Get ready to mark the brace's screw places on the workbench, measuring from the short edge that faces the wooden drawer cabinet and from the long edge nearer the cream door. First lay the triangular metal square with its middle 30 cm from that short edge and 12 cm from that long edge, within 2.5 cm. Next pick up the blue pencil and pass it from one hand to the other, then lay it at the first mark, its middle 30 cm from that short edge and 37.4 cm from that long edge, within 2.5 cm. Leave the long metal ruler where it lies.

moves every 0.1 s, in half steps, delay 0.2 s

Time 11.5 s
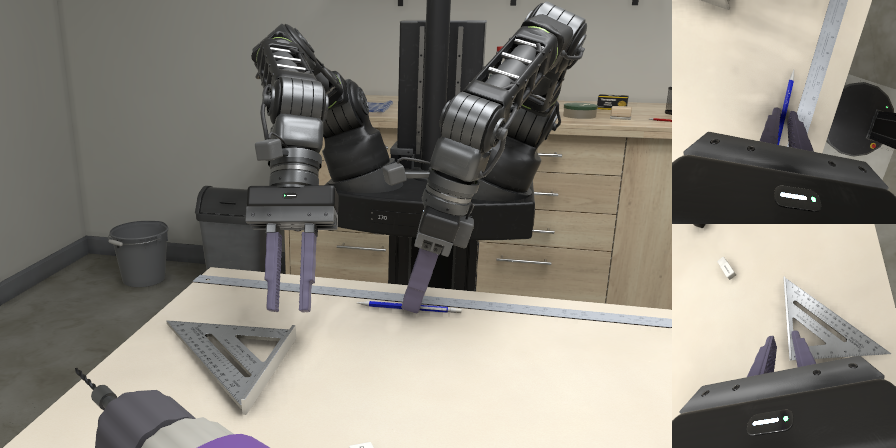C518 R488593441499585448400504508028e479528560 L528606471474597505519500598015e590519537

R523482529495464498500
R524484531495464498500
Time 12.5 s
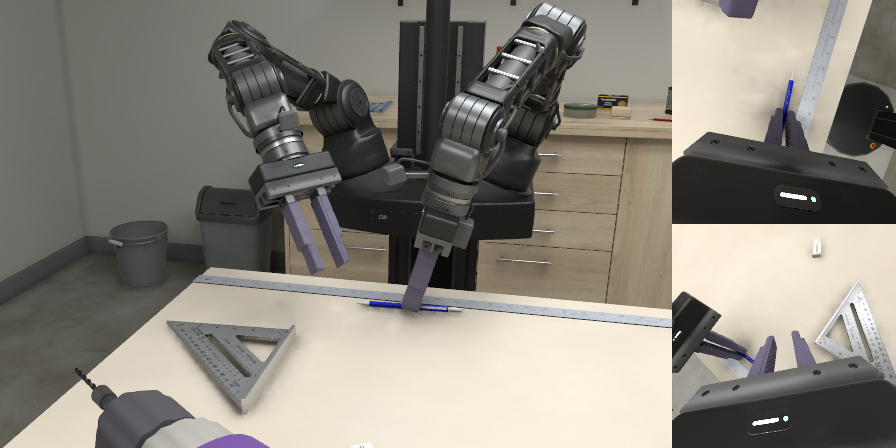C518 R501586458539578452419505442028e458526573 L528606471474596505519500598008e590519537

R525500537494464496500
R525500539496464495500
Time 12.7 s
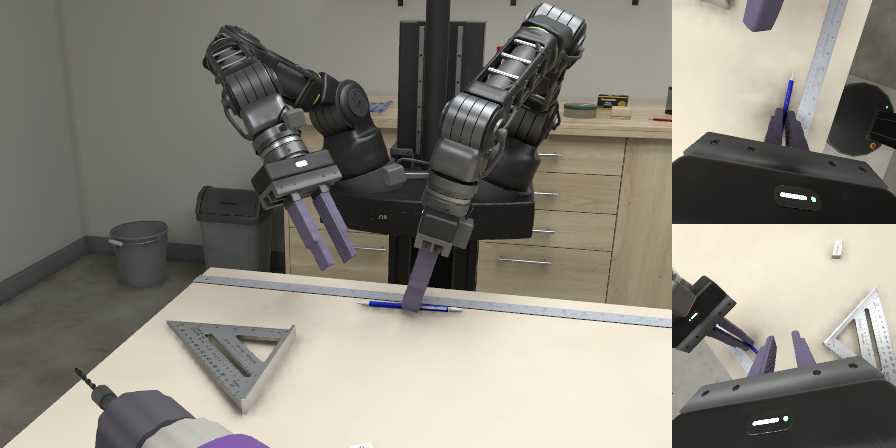C518 R504585462546577456427505431028e456528574 L528606471474596505519500598008e590519537

R525502539495464498500
R525502537495464498500
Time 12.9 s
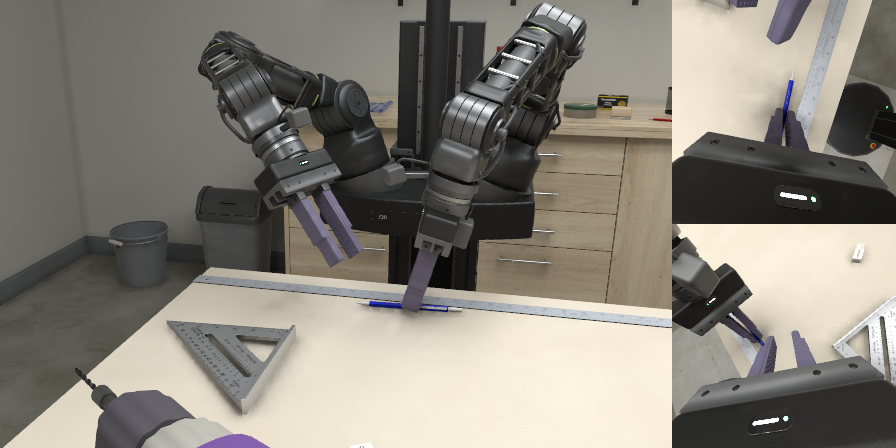C518 R506585466553576461438504422028e453531575 L528606471474596505519500598008e590519537

R523500534494464496500e497528488
R519500529496464495500e505530481
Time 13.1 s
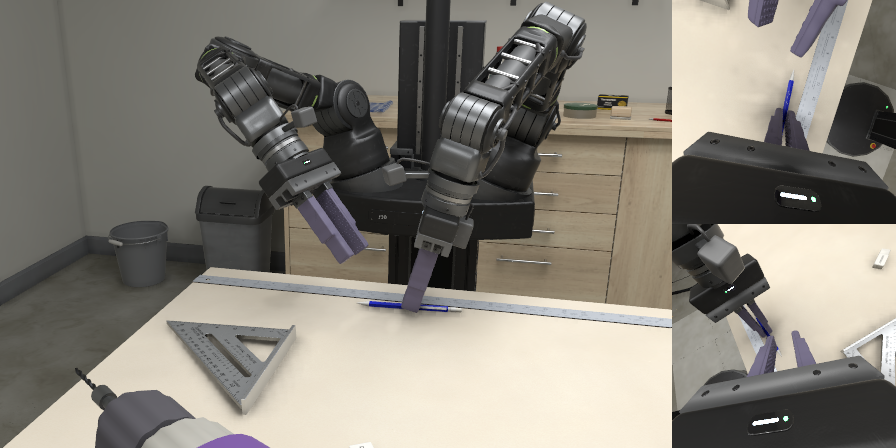C518 R509585470558574467449503414028e452533575 L528606471474596505519500598008e590519537

R514502522497468497500e511524480
R511502515497476499500
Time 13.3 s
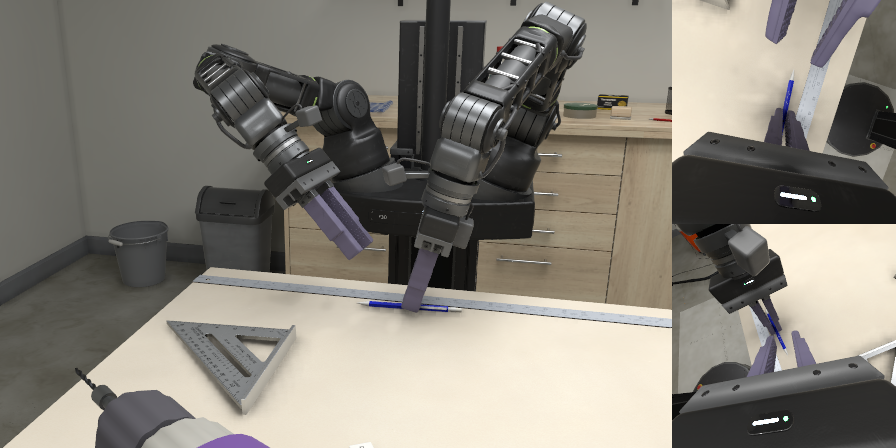C518 R511585473564573474461501408028e451536574 L528606471474596505519500598008e590519537

R506502508498486501500
R502500506
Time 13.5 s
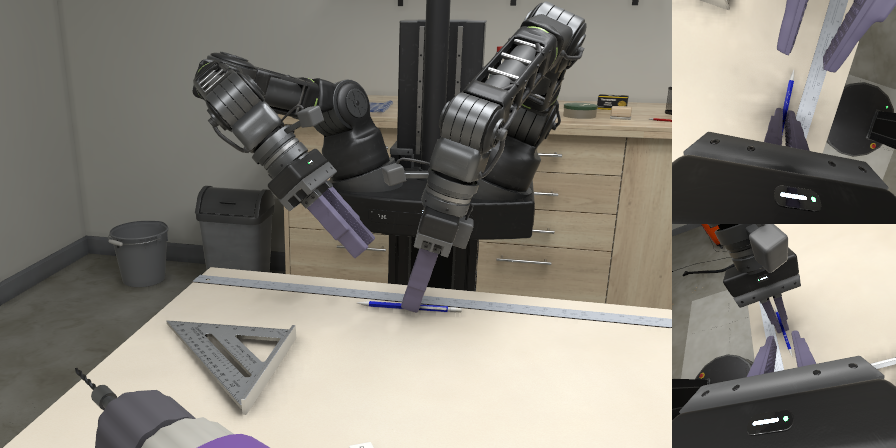C518 R513585475567572481472500404028e452539572 L528606471474596505519500598008e590519537

R502500504500500500500
hold
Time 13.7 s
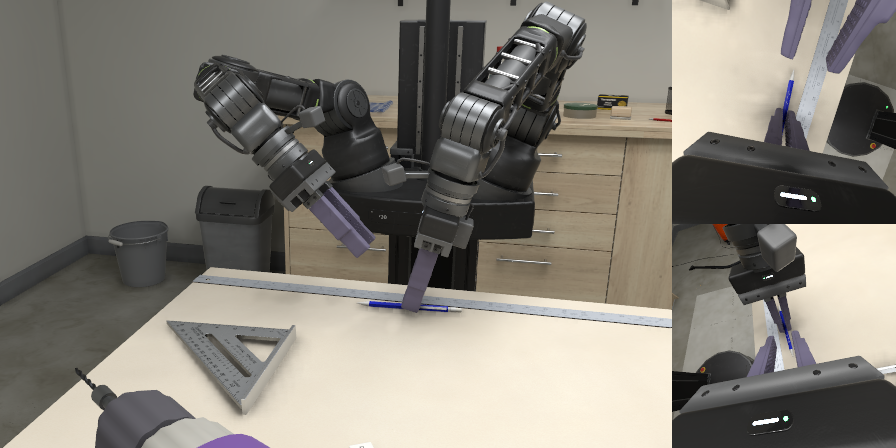C518 R513585475567572483476500403028e453541571 L528606471474596505519500598008e590519537

hold
hold
R503502501
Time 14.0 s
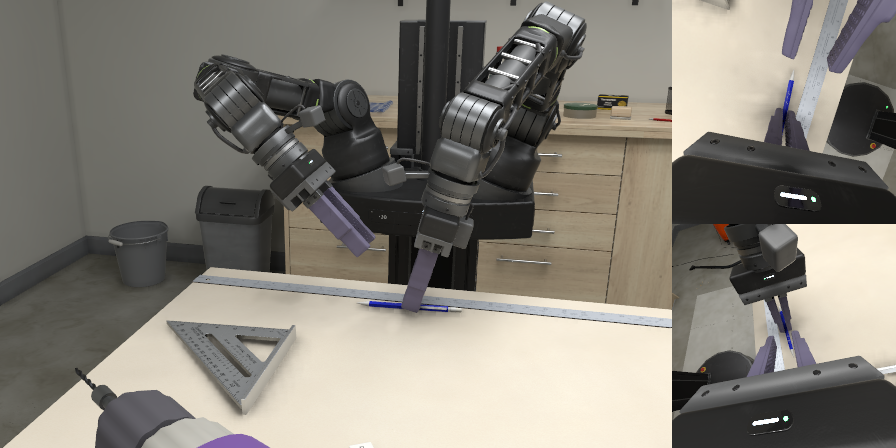C518 R513585475567572483476500403028e453541571 L528606471474596505519500598008e590519537

hold
hold
hold
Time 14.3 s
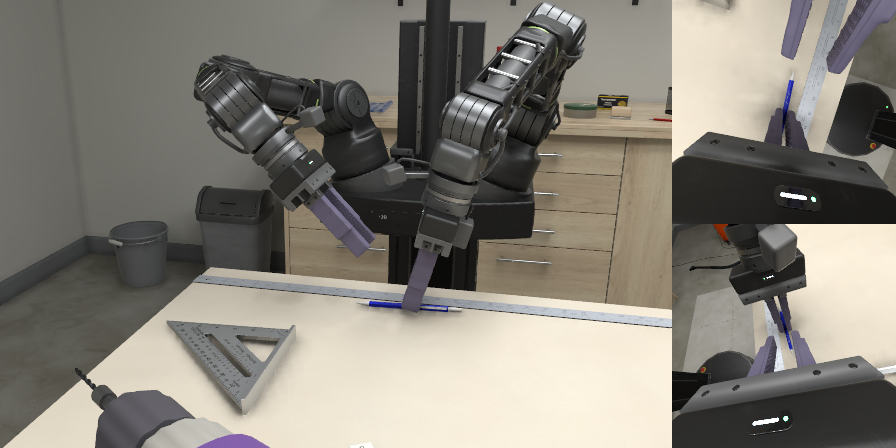C518 R513585475567572483476500403028e453541571 L528606471474596505519500598008e590519537

L501490502
L501478502
L502460504500502500500
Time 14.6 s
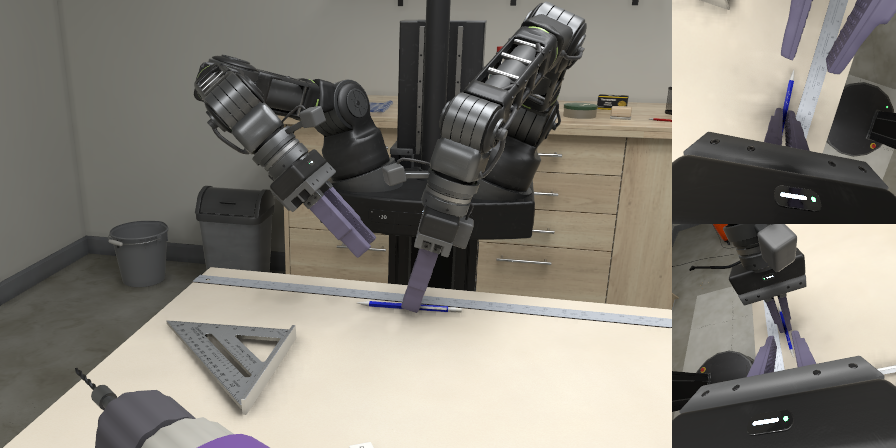C518 R513585475567572483475500403028e453541571 L528606471474596505519500598008e590519537

L502450504500504500500
L502450504500506500500
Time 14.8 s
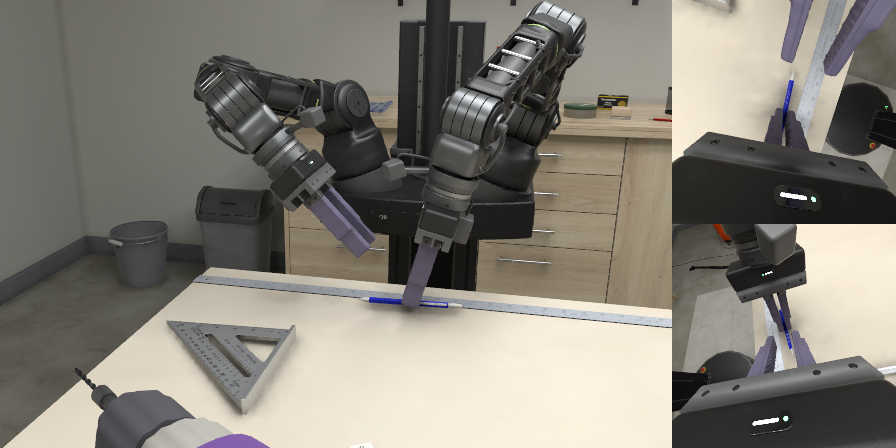C518 R513585475567572483475500403028e453541571 L528604471474597505519500598008e590518538

L501460502500506500500
L501474502500506500500
